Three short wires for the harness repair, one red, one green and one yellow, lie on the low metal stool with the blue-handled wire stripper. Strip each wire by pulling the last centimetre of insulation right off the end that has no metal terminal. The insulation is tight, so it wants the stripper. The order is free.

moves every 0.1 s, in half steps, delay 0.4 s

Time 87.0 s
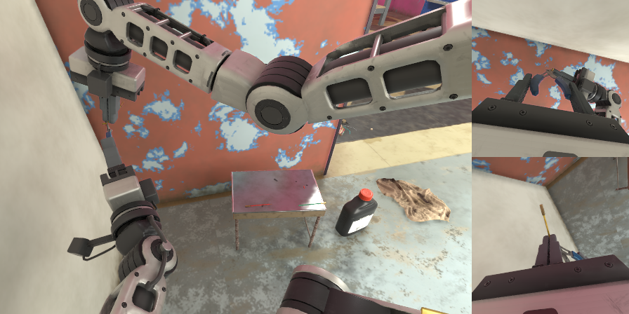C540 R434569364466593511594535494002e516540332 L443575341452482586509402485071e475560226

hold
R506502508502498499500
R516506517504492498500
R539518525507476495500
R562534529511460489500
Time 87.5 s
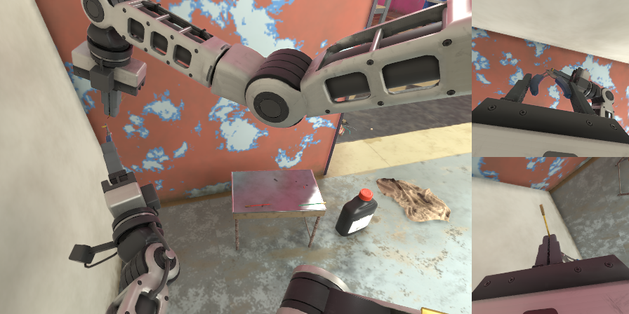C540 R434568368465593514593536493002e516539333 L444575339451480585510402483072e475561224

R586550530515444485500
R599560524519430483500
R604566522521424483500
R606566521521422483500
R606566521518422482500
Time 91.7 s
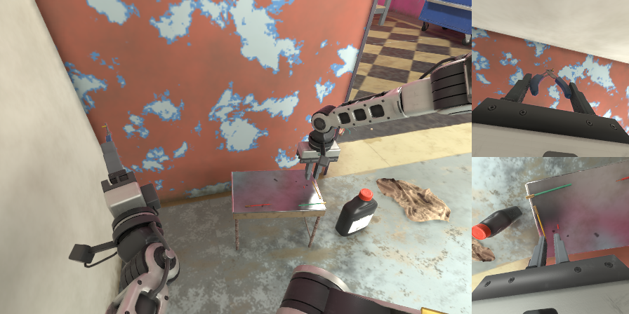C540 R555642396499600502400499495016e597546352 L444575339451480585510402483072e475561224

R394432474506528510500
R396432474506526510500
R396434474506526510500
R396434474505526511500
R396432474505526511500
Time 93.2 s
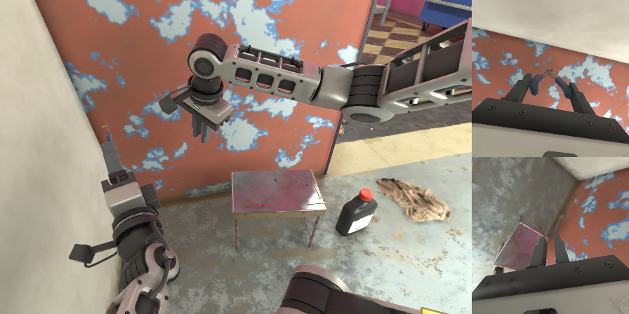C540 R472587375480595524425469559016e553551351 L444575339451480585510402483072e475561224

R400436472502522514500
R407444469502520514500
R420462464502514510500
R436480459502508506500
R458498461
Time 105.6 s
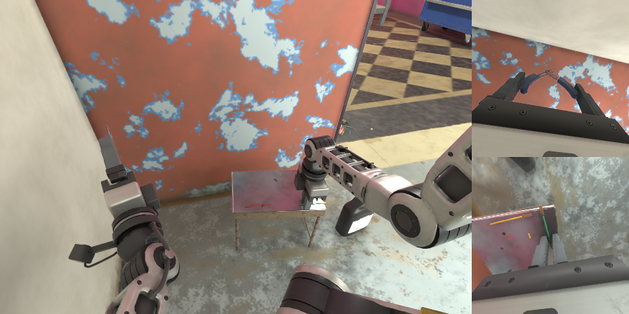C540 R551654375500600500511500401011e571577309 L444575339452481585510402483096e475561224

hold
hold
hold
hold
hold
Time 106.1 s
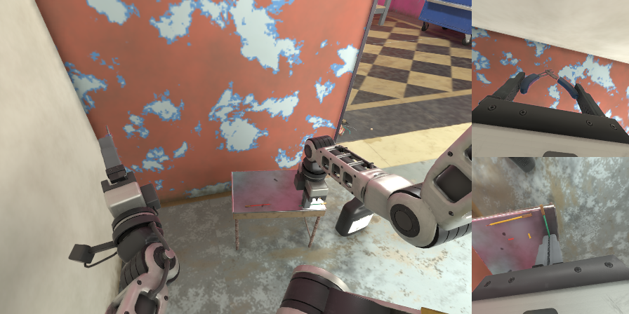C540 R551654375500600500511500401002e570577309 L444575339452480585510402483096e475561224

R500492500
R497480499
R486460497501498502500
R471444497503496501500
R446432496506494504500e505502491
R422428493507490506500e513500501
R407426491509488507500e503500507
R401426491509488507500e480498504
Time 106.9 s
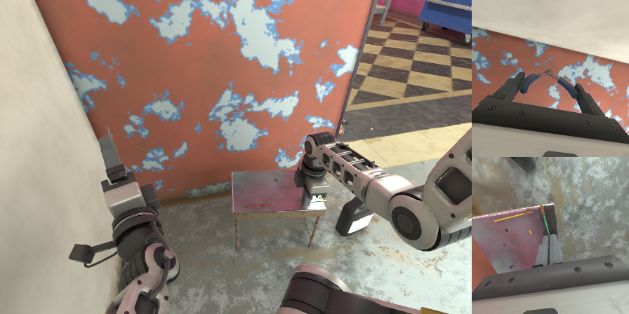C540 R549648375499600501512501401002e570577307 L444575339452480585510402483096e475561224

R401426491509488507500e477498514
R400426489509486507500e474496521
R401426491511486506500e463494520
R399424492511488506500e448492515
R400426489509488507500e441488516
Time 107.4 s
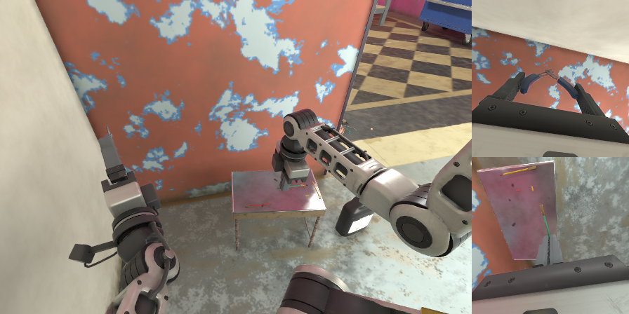C540 R527628373494599508521510403002e568577308 L444575339451480585510402483096e475561224

R400426489509488507500e440486516
R401424491511488506500e443482526
R401424491513488505500e442476528
R401424491513486505500e437470526
R400426489511486506500e435466527
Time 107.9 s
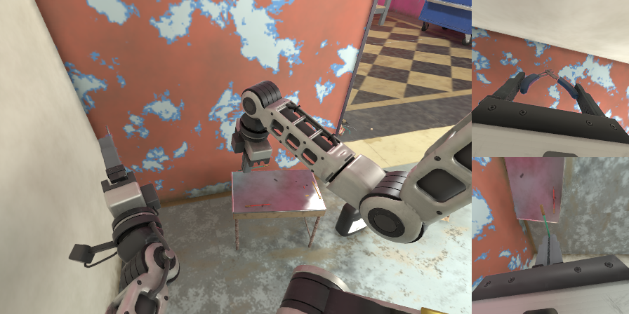C540 R503610370487598516531519407002e558575312 L444575339451481585510402483096e475561224

R401426491511488506500e433462526
R401424491513488505500e433454527
R400426489513488505500e434448523
R405430490512490504500
R417444487510492502500
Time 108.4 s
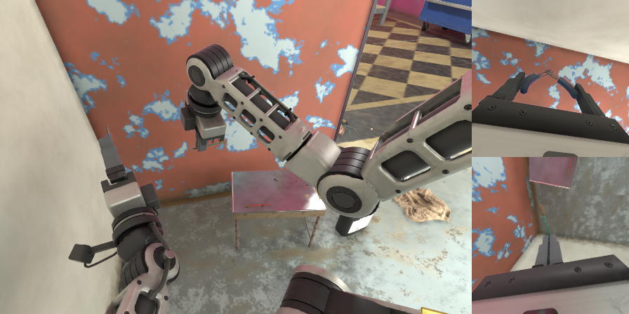C540 R473588368479594526541532415002e538566320 L444575339452481585510402483096e475561224

R433462484506492504500
R451486481503496503500
R466500480
R478506483
R485504489
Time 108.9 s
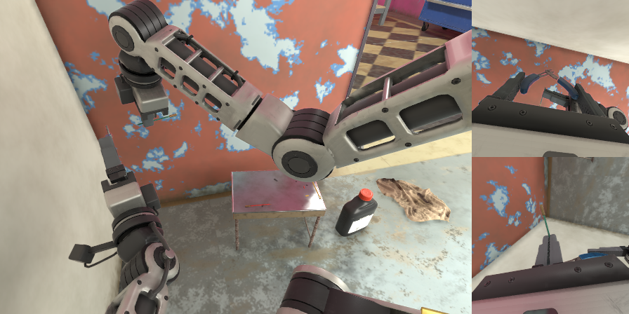C540 R449570365474591533547542423002e522553323 L444575339452481585510402483096e475561224

hold
hold
hold
hold
hold
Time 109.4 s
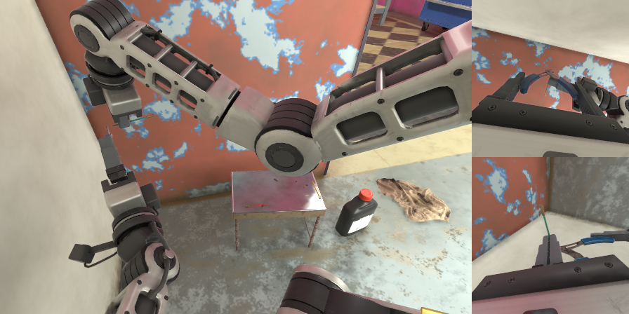C540 R441570361473590534548543424002e519551321 L444575339452481585510402483096e475561224

R497500499
R495500498
R491500495
R491500493
R491500493
R489500494
R491500495
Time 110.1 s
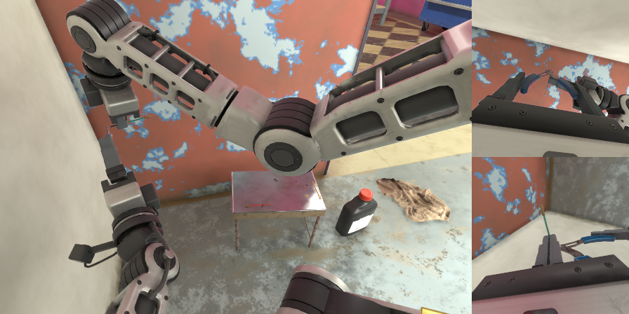C540 R441570360473590534548543424002e518550321 L444575339452481585510402483096e475561224

R494498496
hold
hold
hold
R499500498
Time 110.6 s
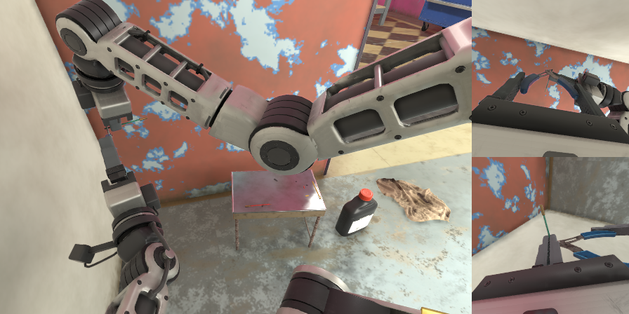C540 R438570359473590534548543423002e517549320 L444575339452481585510402483096e475561224

R497500499 L500500500500500500494
hold
R498500501 L500500500500500500492
R499500503
R499500503 L500498500500500500494
R499500503
R499500503 L500498500501500502497
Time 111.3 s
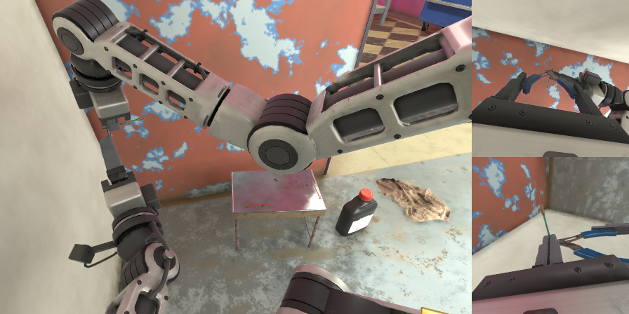C540 R438570359473590534548544424002e516548320 L444575339452481585510402483083e475561224

hold
hold
L500498500502500499500
L500500500502500499496
hold
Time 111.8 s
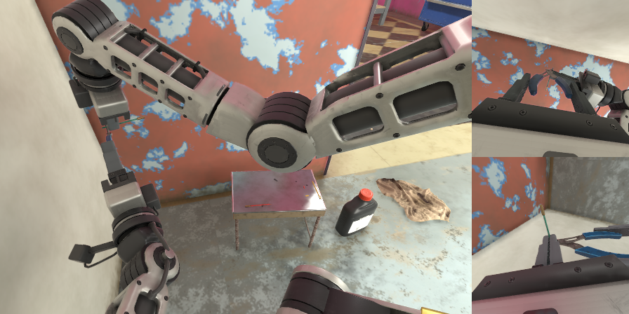C540 R437570359473590534548543423002e516548320 L444575339452481585510402483075e475561224

R498500501
hold
L500498500500498500490
L502498499500500500490
L502500499500500500490
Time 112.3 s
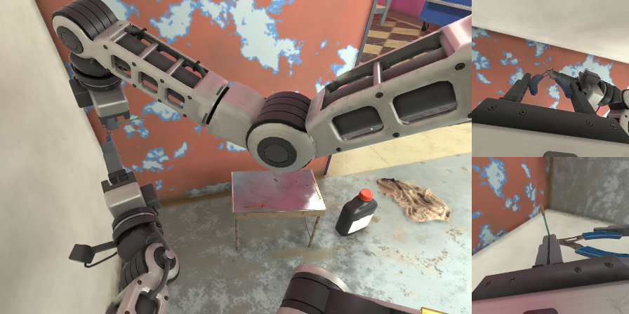C540 R437570359473590534548543423002e516548320 L444575339452480585510402483074e475561225

R500500500 L500500500500500500490
L500500500500500500490
hold
hold
R499500503503482497500
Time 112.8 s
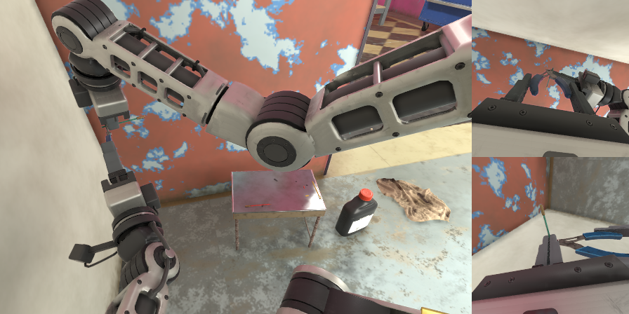C540 R437570359473590534548543424002e516548320 L444575339451481585510402483072e476561225

R500500504504460494500
R499500509505446491500
R498498510506440489500
R495498513508438488500
R493496516506440489500
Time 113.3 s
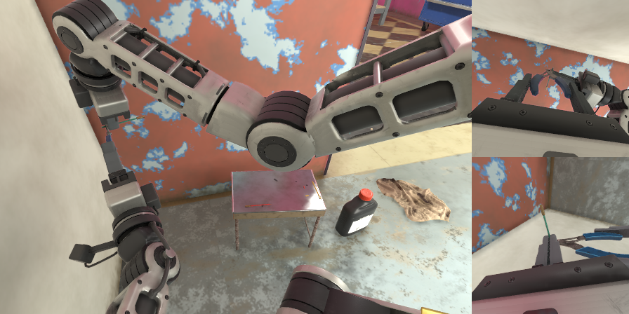C540 R437570360471590533555544429002e517548322 L444575339451481585510402483072e476561225

R492496518507448491500
R492494523506456493500
R494494526505468496500
R494492528506480498500
R493494531506490500500
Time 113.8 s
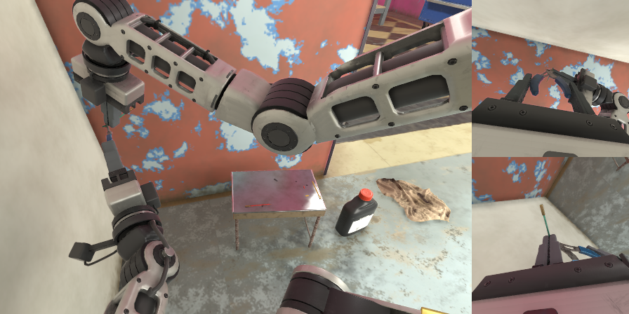C540 R436570361466592519587539470002e518545329 L444575340452481586510402484071e475560225

R494492533507496501500
R495496519
R496498510
hold
hold
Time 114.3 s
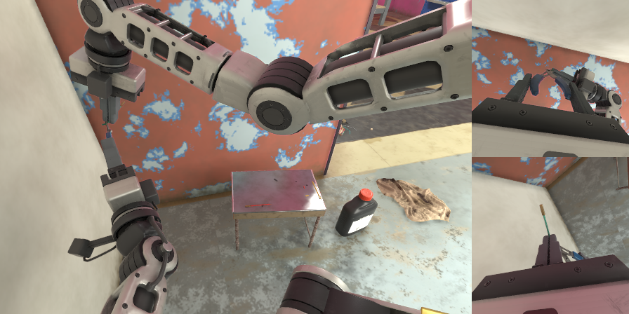C540 R434569366466593513593536492002e517539333 L443575339451481585510402484072e476561225

hold
R505502507
R515506515498504501500
R539520521495510498500e528524516
R561536518492518497500
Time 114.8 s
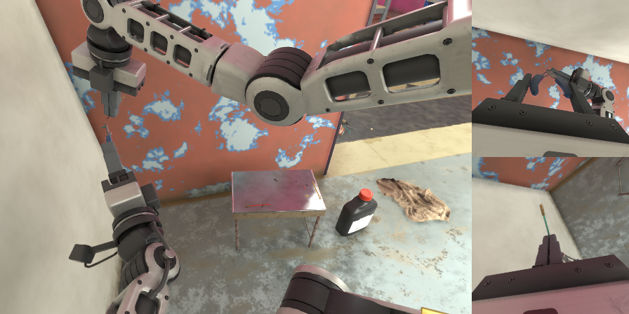C540 R434568368465593514593536493002e516538333 L444575339451481585510402483072e476561224

R583554513488526496500
R598566507485532495500
R606572504485534495500
R605572502487534495500
R603574503486534493500
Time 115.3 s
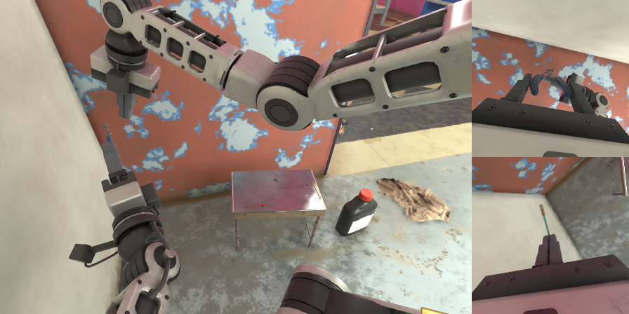C540 R444574372468594513592534482002e525548335 L444575339451481585510402483072e476561224

R603574503488534492500
R605572502489534494500
R605572502489534494500
R604572505488536492500
R603572503490536491500
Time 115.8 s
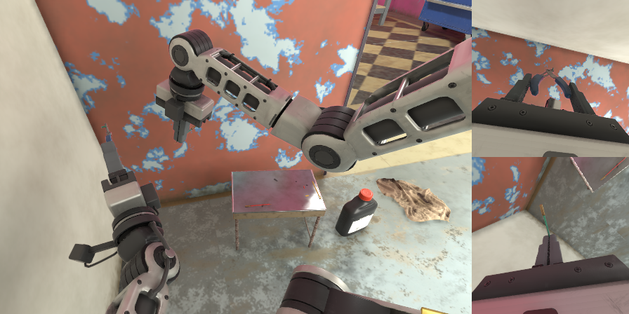C540 R471593373476597510583526450002e545564331 L444575339451481585510402483072e476561224

R605572502491536493500e567522473
R605572502491534493500
R603570503492534490500
R602570501492536490500
R605572502494536492500
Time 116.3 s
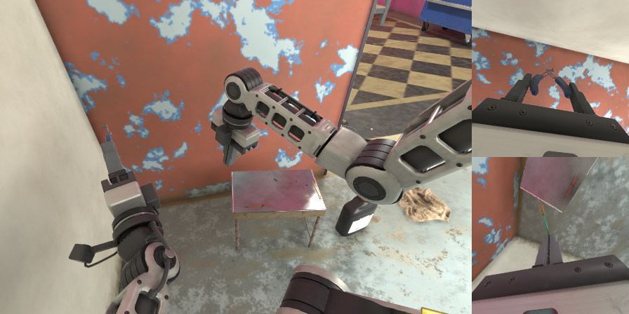C540 R499612374484599506563515424002e563573323 L444575339451481585510402483072e476561224

R605572502494536492500
R603572503494534492500
R597570503496532491500
R579566502497528493500
R556562500498520494500
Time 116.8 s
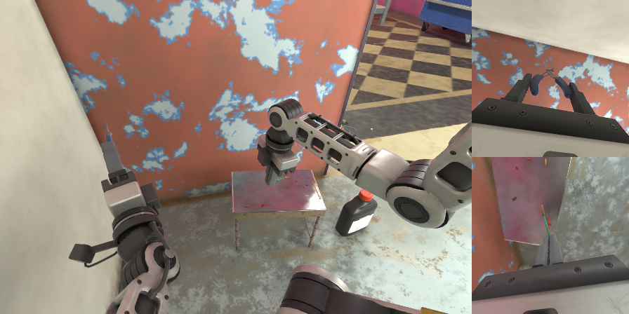C540 R528632374493600503536505407002e576576315 L444575339451481585510402483072e476561224

R532550500498510496500
R512536502
R501522502
R500512500
hold
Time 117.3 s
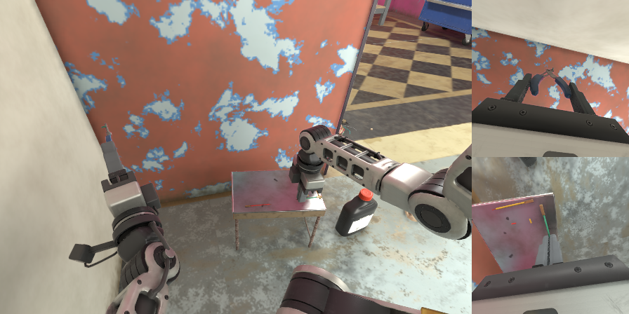C540 R547648375499600500513500401002e580576313 L444575339451481585510402483072e476561224

R498500501500500500514
hold
hold
hold
hold
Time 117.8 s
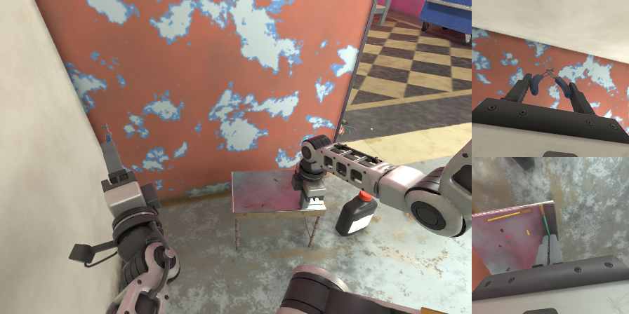C540 R549654375500600500511500401002e579576314 L444575339451481585510402483072e476561224

hold
R500490500
R497478499e512498497
R488462498503500501500
R475448497503498501500
R451438496503494503500
R427434496507492506500
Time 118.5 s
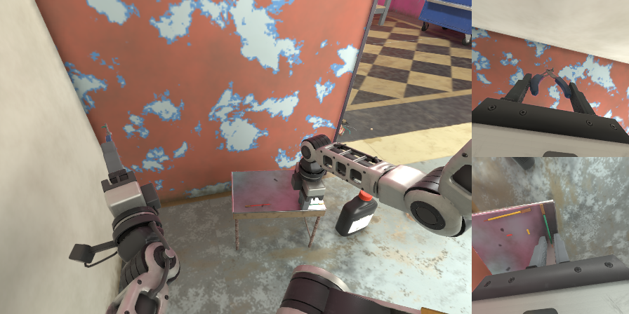C540 R549652375500600500511500401016e580576314 L444575339451481585510402483072e476561224

R413430493509490507500
R406430493509488505500
R402430493507488506500
R404430492509490507500e456498514
R404430492509490507500
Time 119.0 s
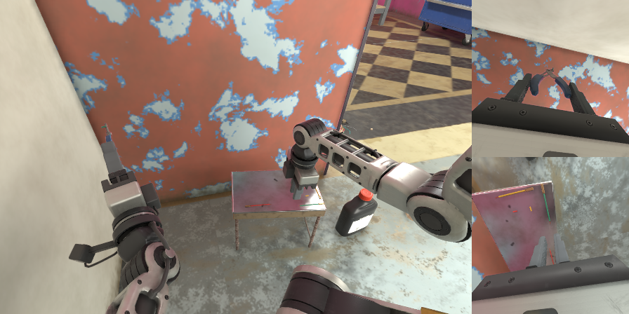C540 R537637374497600504516505401016e577576311 L444575339451481585510402483072e476561224

R404430492509488505500
R404428492509488505500
R404428492511490506500
R404430492511490506500
R404430492509488505500
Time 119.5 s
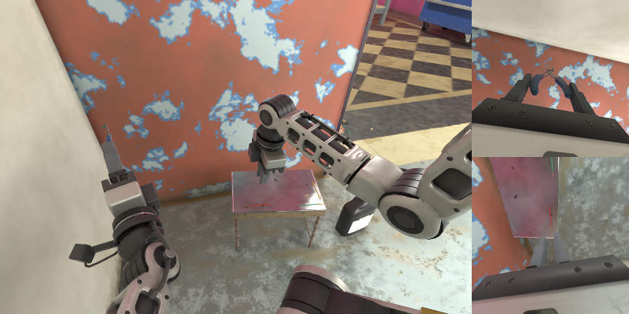C540 R513620372491599511524513404016e567576314 L444575339451481585510402483072e476561224

R404430494509488505500
R404428492510490504500e433466521
R404428492510490504500
R404428494510490504500
R404430492511488506500
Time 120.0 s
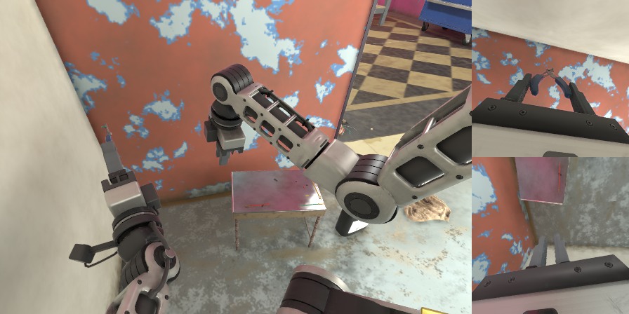C540 R487601370485597519533523409016e549572318 L444575339451481585510402483072e476561224

R404428492511488506500
R404428492510490504500
R405430490512490504500
R410438487510490504500
R419448482508492503500
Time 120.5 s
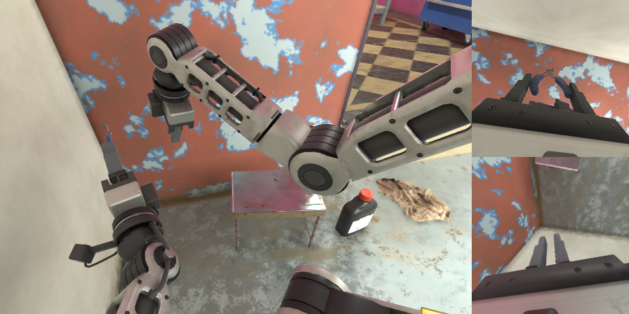C540 R459580368478594527542534416016e527558323 L444575339451481585510402483072e476561224

R432468472505496502500
R446488464503498503500
R468504464
R486512467
R502518473
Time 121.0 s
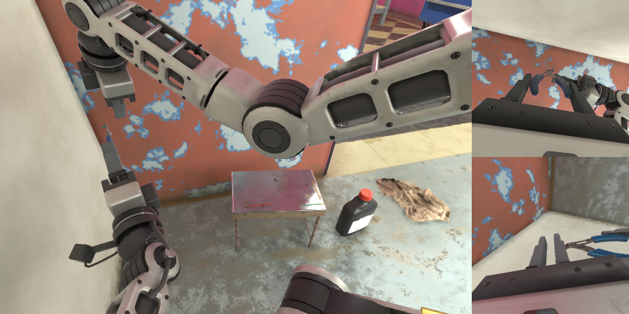C540 R435563364474590534547543423016e511540322 L444575339451481585510402483072e476561224

R511518478
R512514486
R507510491
hold
hold
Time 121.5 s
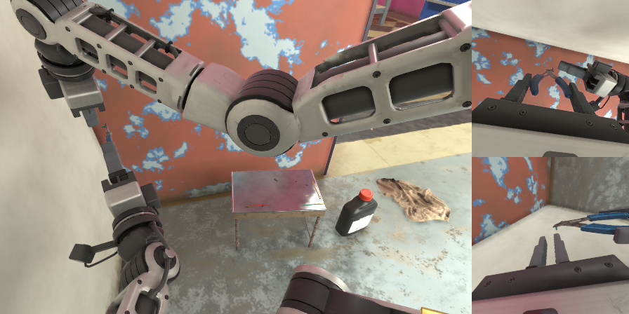C540 R430565356472590534547544424016e511542317 L444575339451481585510402483072e476561224

hold
R501504502
R499510503
R500516504
R500516504
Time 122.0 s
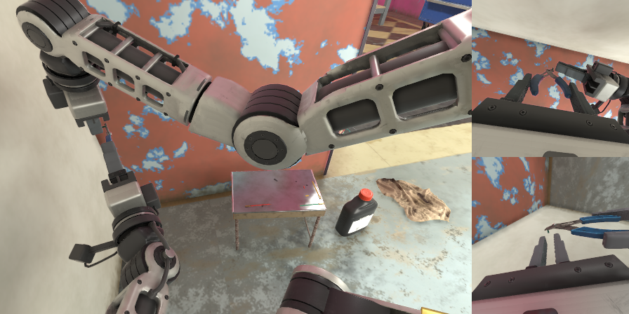C540 R431567354472590534547544424016e511544316 L444575339451481585510402483072e476561224

R502510504
R503504503
hold
hold
R500500500500500500485
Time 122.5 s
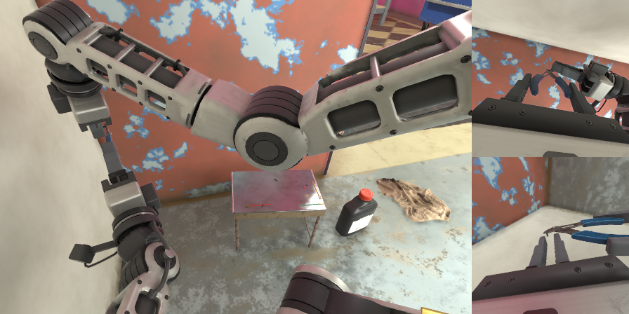C540 R431570355472590534547544423016e512544317 L444575339451481585510402483072e476561224

hold
L498498501500500500490
L499498503500500500490
L499498503500500500490
hold
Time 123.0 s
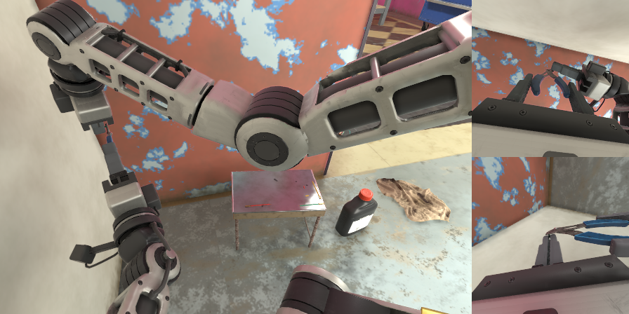C540 R431570356472590535547544424002e512545317 L444576338451481585510402483068e476561224

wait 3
R499500498 L497498503502500499508
R498498501 L497498503500500500510
R498498501
L500498500500500500493
hold
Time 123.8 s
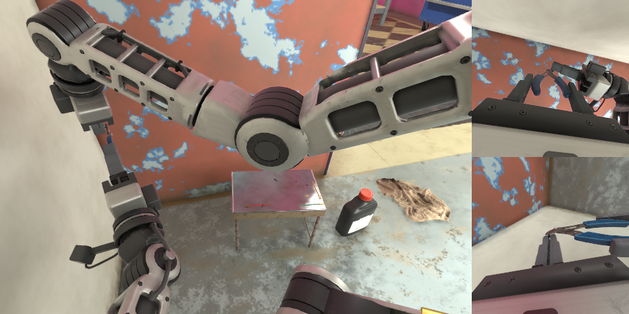C540 R431570356472590535547544424002e512545317 L444576339451481585509402483069e476561224

R500500500
hold
L500500500
hold
R501502497e503502507 L500500500501500502506
